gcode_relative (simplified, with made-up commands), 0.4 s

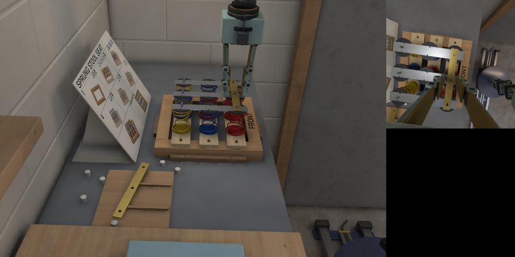R 598 -371 1010, 0 -1 -100, -96 30 0, 38. Base. Camera 1049 647 1575, -24 -80 -55, -96 28 2

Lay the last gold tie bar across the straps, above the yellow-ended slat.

G91 G1 X3.1 Y2.0 Z21.4
